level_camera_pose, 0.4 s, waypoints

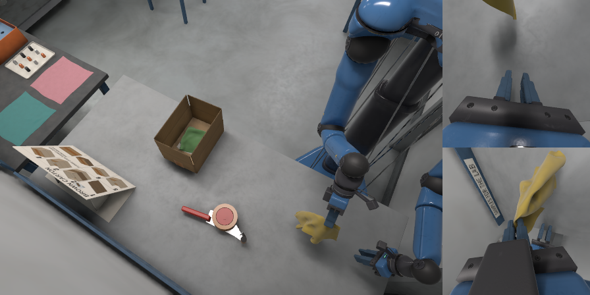R 311 947 172, -17 80 -58, 49 58 65, 8. L 465 1130 81, -46 85 26, 75 21 63, 22. Base. Camera 1239, -4 90 43, 100 5 0
R578737293483580442549558565008 L616783270454585526575521563022 B500500500

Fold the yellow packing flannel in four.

R577737293483580442549558565004 L617782274460589522587529540022
